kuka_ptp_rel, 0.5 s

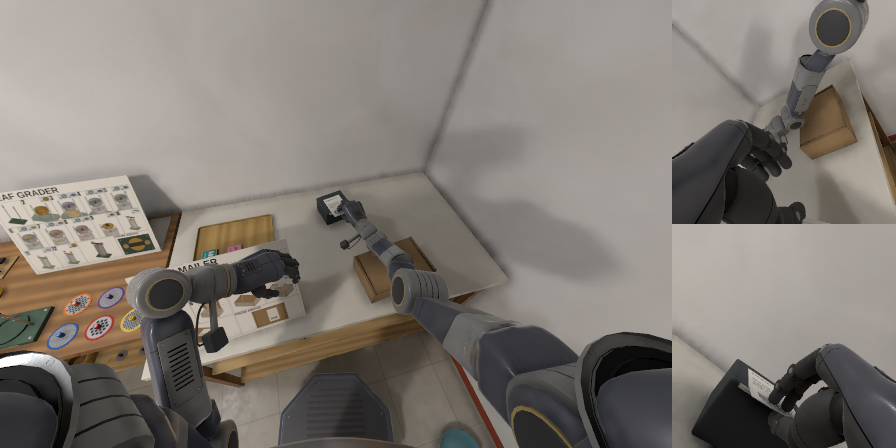R joints -7 49 16 3 134 -37 -156, 738 -44 81, 67 31 -68, 61 29 73, 4, tips 15 37 123, 24 55 125, 6 57 124, -10 40 63, -21 39 57. L joints -38 -3 51 136 50 -101 -43, 331 110 275, 15 -21 -97, -55 79 -26, 36, tips 15 -21 124, 21 -72 125, 4 -72 125, -13 -73 121, -28 -75 109. Torso joints 704. Base. Camera 109 -2 761, 64 -2 -77, -3 -100 0

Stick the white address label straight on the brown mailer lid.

R: PTP_REL {A1 -0.49, A2 -1.22, A3 -0.49, A4 2.74, A5 -0.54, A6 1.06, A7 1.69}
R: GRIP(0.0)
R: SET_thumb({thumb_x 0.5, thumb_y 5.9, thumb_z -1.6})
R: SET_index({index_x -0.8, index_y -3.7, index_z -1.1})
R: SET_middle({middle_x 0.2, middle_y -3.1, middle_z -0.8})
R: SET_ring({ring_x 0.1, ring_y 1.4, ring_z -3.4})
R: SET_little({little_x -0.3, little_y 1.5, little_z -2.4})
L: GRIP(35.7)
